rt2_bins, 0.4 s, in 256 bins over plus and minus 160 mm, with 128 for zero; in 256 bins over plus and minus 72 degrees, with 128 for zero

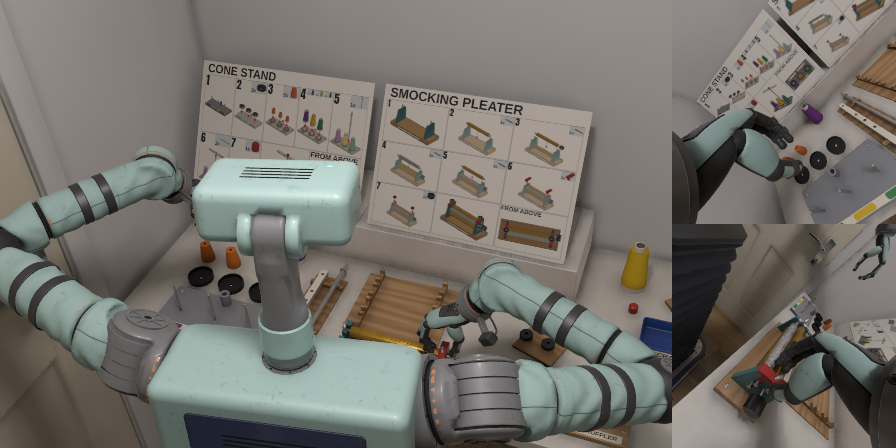R 372 -148 907, -1 0 -100, 18 98 0, 25, tips 12 21 105, 20 58 105, 6 58 105. L 491 310 1068, 0 0 -100, -98 17 0, 25, tips 13 -20 104, 20 -58 105, 6 -58 105. Base. Camera -598 -271 1998, 75 23 -63, 22 -97 -9

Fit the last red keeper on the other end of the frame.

0 146 105 157 128 128 121 175 128 128 128 128 128 128 128 128 128 128 128 128 128 128 128 176 128 128 128 128 128 128 128 128 128 128 128 128
